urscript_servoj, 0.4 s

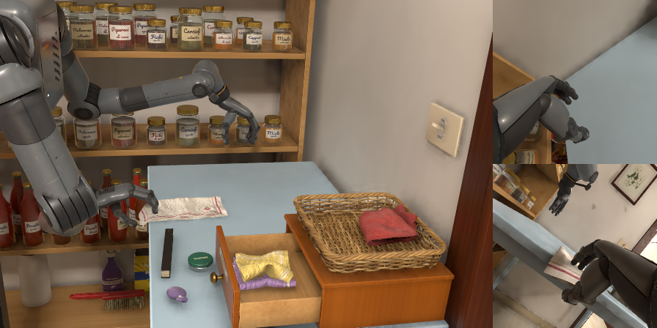R joints 23 6 -110 77 -53 -97 118, 300 126 -3, 64 5 -76, 76 8 65, 54, tips 17 12 123, 27 82 125, 6 82 124, -16 83 121. L joints 8 34 -8 105 21 -72 25, 587 343 127, 0 -1 -100, -99 -12 0, 62, tips 17 -7 123, 27 -86 124, 6 -86 125, -16 -86 121. Torso joints 690. Base. Camera 342 -1144 630, 17 92 -36, 99 -16 4
servoj([0.3939, 0.1023, -1.9246, 1.3422, -0.9163, -1.6894, 2.0600]) # right
rq_move(112) # right
set_thumb([0.017, 0.012, 0.123]) # right
set_index([0.027, 0.082, 0.125]) # right
set_middle([0.006, 0.082, 0.124]) # right
set_ring([-0.016, 0.083, 0.121]) # right
servoj([0.1479, 0.5935, -0.1440, 1.8301, 0.3726, -1.2544, 0.4450]) # left
rq_move(89) # left
set_thumb([0.017, -0.007, 0.123]) # left
set_index([0.027, -0.086, 0.124]) # left
set_middle([0.006, -0.086, 0.125]) # left
set_ring([-0.016, -0.086, 0.121]) # left
set_torso([0.690])
set_base([0.000, 0.000, 0.0000])

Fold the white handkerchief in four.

servoj([0.3940, 0.0937, -1.9037, 1.2685, -0.9684, -1.6529, 2.0902]) # right
rq_move(107) # right
set_thumb([0.017, 0.011, 0.123]) # right
set_index([0.027, 0.083, 0.125]) # right
set_middle([0.006, 0.083, 0.125]) # right
servoj([0.1485, 0.5941, -0.1431, 1.8315, 0.3738, -1.2566, 0.4449]) # left
rq_move(90) # left
set_middle([0.006, -0.087, 0.125]) # left
set_ring([-0.016, -0.087, 0.121]) # left
set_torso([0.688])
set_base([0.000, 0.000, -0.0002])
